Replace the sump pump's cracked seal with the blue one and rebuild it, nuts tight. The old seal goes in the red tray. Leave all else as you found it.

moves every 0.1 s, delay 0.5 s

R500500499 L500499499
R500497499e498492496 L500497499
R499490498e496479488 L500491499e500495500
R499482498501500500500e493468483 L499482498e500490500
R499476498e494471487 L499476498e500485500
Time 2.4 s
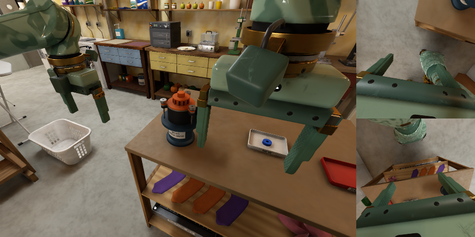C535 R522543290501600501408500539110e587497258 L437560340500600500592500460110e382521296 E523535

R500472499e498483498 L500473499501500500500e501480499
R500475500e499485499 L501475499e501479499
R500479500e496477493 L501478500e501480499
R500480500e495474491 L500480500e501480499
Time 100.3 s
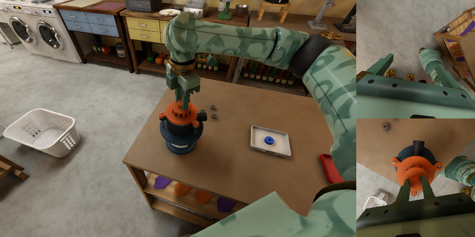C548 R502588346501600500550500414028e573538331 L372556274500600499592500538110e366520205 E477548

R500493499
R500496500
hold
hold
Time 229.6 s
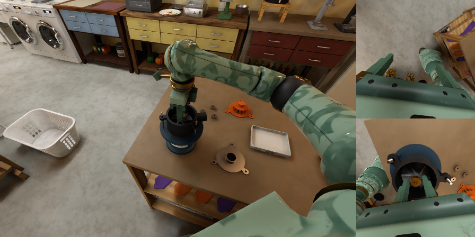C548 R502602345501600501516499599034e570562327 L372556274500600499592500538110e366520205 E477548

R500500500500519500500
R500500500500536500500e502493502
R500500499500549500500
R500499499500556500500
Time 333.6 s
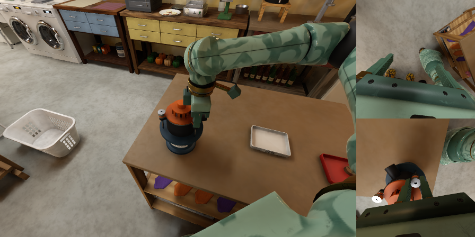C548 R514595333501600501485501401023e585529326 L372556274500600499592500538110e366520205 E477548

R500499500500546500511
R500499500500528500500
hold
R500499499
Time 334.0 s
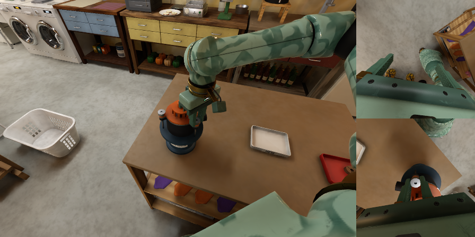C548 R514595333501600501413501450023e584524326 L372556274500600499592500538110e366520205 E477548

hold
hold
hold
R500500500500481500500
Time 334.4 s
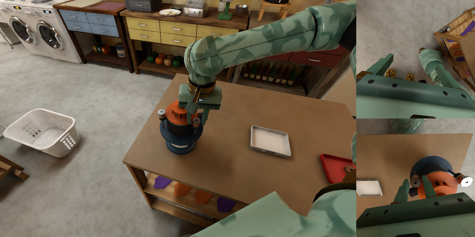C548 R514595333501600501401501513034e584520325 L372556274500600499592500538110e366520205 E477548

R500500500500462500500
R501500500500449500500
R501500500500443500500
R500500499500440500500
R500499499500439500500e500509501
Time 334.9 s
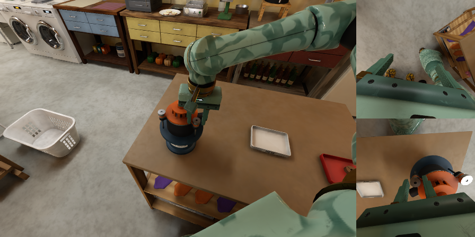C548 R514595333501600501401501514034e583520325 L372556274500600499592500538110e366520205 E477548

R500499500500439500500
R500500500500439500500
R501500500500439500500
R501500500500439500500
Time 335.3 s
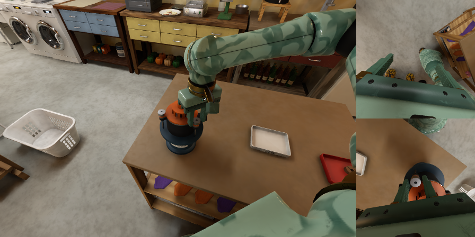C548 R514595333501600501415501448034e585525326 L372556274500600499592500538110e366520205 E477548

R500500500500439500500
R500500500500439500500
R500499500500439500500
R501500499500439500500
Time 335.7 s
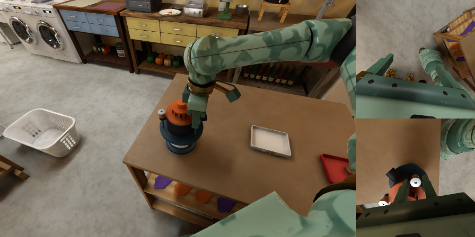C548 R514595333501600500488501401034e585529326 L372556274500600499592500538110e366520205 E477548

R501500499500439500500
R500500499500439501500
R500500500500439501500
R500500500500439500500
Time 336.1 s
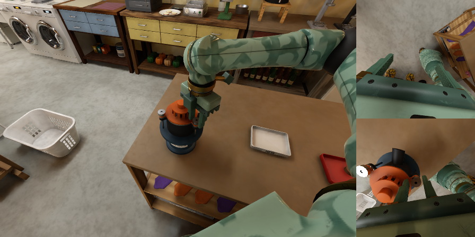C548 R514595333501600500570499429034e586535326 L372556274500600500592500538110e366520205 E477548

R500500500500439500500
R500499499500439500500
R501499499500439500500
R501500500500440500500
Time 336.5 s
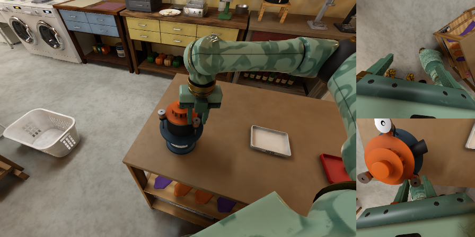C548 R514595333501600500599499510034e586540326 L372556274500600499592500538110e366520205 E477548

R500500500500446500500
R500500500500455500478
R500500499500473500500
R500500500500490500500
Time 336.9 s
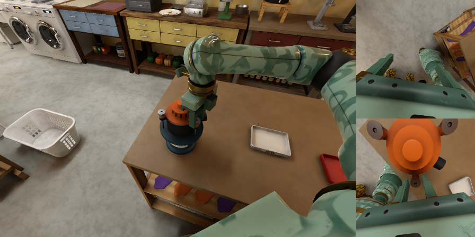C548 R514595333501600500554499584034e586545326 L372556274500600499592500538110e366520205 E477548

hold
R500500500500503500500
R500500500500519500500
R500500500500537500500
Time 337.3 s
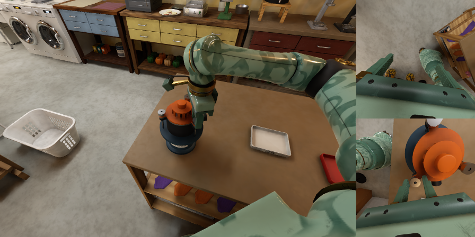C548 R514595332501600500478500597025e585550326 L372556274500600499592500538110e366520205 E477548

R500500500500550500500
R500500500500557500500
R500500500500561500500
R500500500501561500500
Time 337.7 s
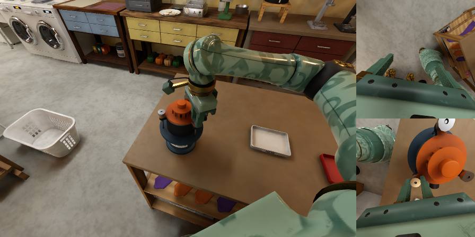C548 R514595333501600500470500595025e585551326 L372556274500600500592500538110e366520205 E477548

R500500500501561500500
R500500500500561500500
R500500500500561500500
R500499500500561499500
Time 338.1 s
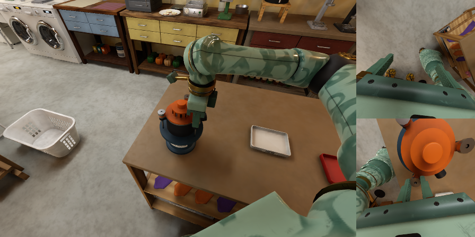C548 R514595333501600500536500593025e586546326 L372556274500600500592500538110e366520205 E477548

R500499500500561499500
R500499500500561500500
R500499500500561500500
R500499500500561499500
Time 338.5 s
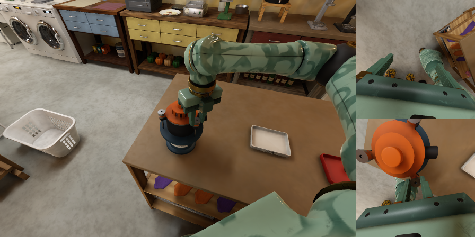C548 R514595332500600500596500530025e586541326 L372556274500600500592500538110e366520205 E477548

R500499500500561499500
R500499500500561500500
R500499500500561500500
R500499500500561500500
